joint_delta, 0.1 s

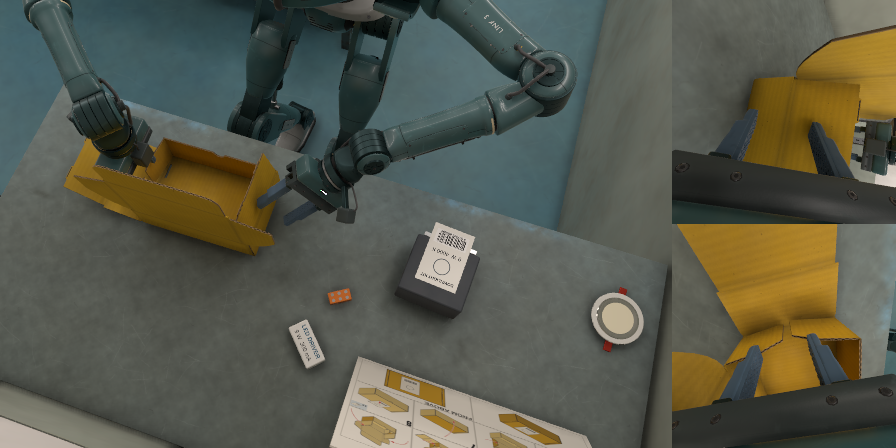R joints 101 24 -102 77 -78 84 -45, 539 -115 86, 0 1 -100, -99 -10 0, 53. L joints 98 65 -108 118 -106 23 -97, 511 154 100, 57 -60 -55, 6 -64 77, 60. Torso joints 287. Base. Camera 802 394 1080, -30 -13 -95, -39 92 0

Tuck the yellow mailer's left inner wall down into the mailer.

R495499497496498497498499 L487459509497418508594497 T502 B500500500
